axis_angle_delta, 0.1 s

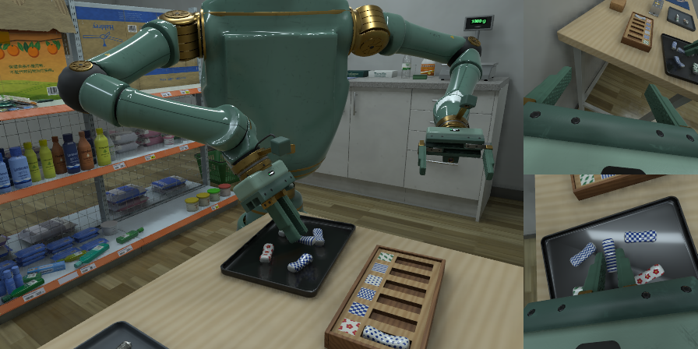R 510 -55 36, 38 48 -79, 77 -64 -1, 17. L 417 299 91, 80 -44 -41, -48 -88 0, 110. Camera 1084 -193 330, -94 13 -31, 15 99 -3

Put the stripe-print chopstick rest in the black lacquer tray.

right position: -0.1 -0.1 -1.3; rotation: -0.71 0.65 -0.26 0.1; gripper: 1.4
left position: 0.0 0.0 0.0
